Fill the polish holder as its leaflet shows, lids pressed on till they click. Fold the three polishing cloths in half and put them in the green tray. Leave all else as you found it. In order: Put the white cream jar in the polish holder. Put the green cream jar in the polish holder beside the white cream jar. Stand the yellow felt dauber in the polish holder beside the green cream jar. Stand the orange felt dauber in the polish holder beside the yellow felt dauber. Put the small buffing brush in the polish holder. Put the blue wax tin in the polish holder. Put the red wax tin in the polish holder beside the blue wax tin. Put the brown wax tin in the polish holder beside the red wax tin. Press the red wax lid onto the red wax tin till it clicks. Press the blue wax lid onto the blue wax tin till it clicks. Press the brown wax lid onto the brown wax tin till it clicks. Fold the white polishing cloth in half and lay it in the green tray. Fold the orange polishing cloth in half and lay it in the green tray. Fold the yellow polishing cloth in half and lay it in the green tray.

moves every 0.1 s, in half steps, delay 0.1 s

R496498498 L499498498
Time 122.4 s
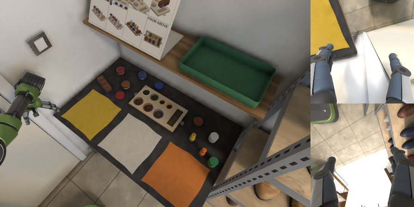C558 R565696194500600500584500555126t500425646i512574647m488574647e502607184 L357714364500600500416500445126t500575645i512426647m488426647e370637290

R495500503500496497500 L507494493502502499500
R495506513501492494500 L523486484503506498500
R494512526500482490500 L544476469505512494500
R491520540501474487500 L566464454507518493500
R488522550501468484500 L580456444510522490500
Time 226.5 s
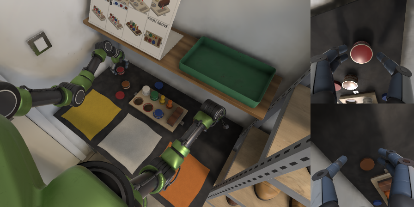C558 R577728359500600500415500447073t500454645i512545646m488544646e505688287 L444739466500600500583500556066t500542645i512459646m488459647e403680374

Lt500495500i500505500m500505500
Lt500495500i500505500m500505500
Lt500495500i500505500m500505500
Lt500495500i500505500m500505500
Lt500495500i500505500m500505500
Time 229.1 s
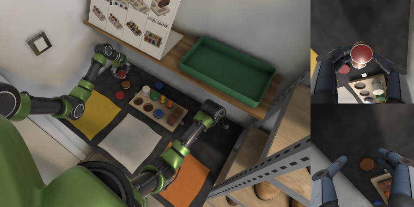C558 R577728359500600500415500447073t500454645i512545646m488544646e505688287 L450729447500600501588500548043t500530645i512469646m488470647e402688361

L538500379499518498500
L538500379500516500500
L540500382500516500500
L549500385500516500500
L561502392497518500500
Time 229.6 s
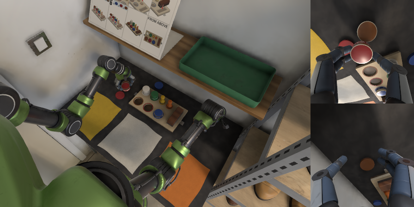C558 R577728359500600500415500447073t500454645i512545646m488544646e505688287 L458729422500600501593500537043t500530645i512469646m488470647e400695344

L576502403497518500500
L586502413500516500500
L594502422500516500500
L598504424500514500500
L597504430499514498500
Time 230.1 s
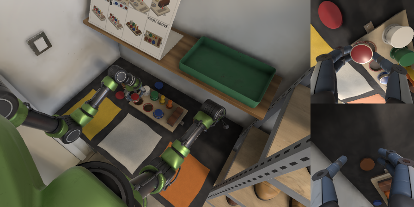C558 R577728359500600500415500447073t500454645i512545646m488544646e505688287 L475730403499600500597500526043t500530645i512469646m488470647e401697337

L594506435499512498500
L576510452
L555516471
L531516486
L515512494
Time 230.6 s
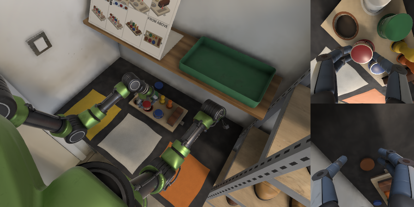C558 R577728359500600500415500447073t500454645i512545646m488544646e505688287 L491732393499600500598500519043t500530645i512469646m488470647e408695337

L503508498
hold
hold
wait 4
L496498501
hold
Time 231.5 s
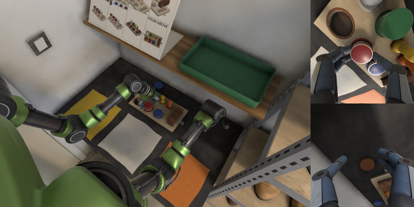C558 R577728359500600500415500447073t500454645i512545646m488544646e505688287 L493734393500600500598500519043t500530645i512469646m488470647e409695337

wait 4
L497498500
hold
hold
L497500500
L499502498
L499504498
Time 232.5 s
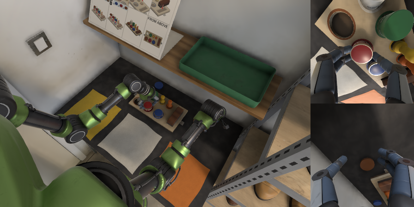C558 R577728359500600500415500447073t500454645i512545646m488544646e505688287 L492734393500600500598500519043t500530645i512469646m488470647e408695337

L499504498
L499504498
L497504500
hold
hold
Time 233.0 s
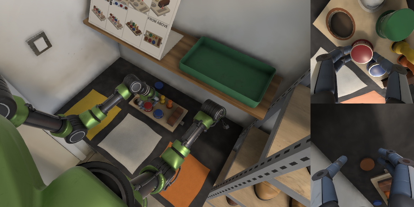C558 R577728359500600500415500447073t500454645i512545646m488544646e505688287 L492735393500600500598500519043t500530645i512469646m488470647e408695337

hold
L499500498
hold
L499502498
L499504498
L497506500t500485496i500515496m500515496
L497506500
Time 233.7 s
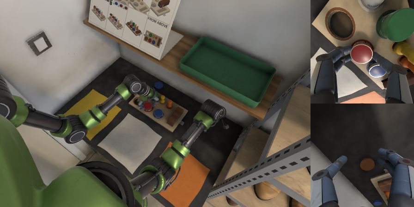C558 R577728359500600500415500447073t500454645i512545646m488544646e505688287 L492736393500600500598500519043t500530645i512469646m488470647e408695337

L497506500
hold
L500502500
hold
hold
